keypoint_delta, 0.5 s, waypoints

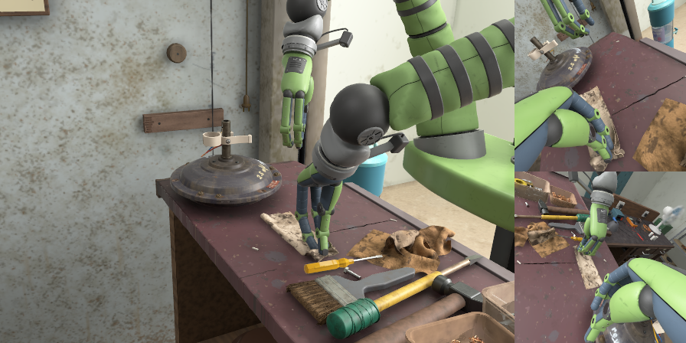R 82 317 974, 2 100 8, -31 8 -95, 28, tips 15 20 147, 23 62 144, 6 62 144. L 107 414 734, 4 100 -8, 45 -9 -89, 0, tips 15 -33 146, 23 -44 144, 6 -46 144. Camera 430, 1 37 93, 100 -2 0

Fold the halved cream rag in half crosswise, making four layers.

R500500500t500500500i500500500m500500500 L494456512t501491499i499504498m500504498
